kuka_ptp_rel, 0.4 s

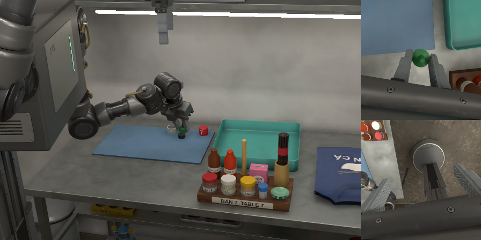R joints 157 -5 -119 99 -37 60 -154, 385 33 657, 0 0 -100, 0 -100 0, 110. L joints -8 16 20 113 21 -94 25, 363 544 155, 18 34 -92, 89 -46 0, 29. Torso joints 923. Base. Camera 531 -1203 1004, -9 90 -42, 100 8 -5

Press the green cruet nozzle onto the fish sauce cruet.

L: PTP_REL {A1 6.18, A2 5.87, A3 -17.25, A4 0.07, A5 -2.42, A6 -5.40, A7 15.35}
L: GRIP(18.8)
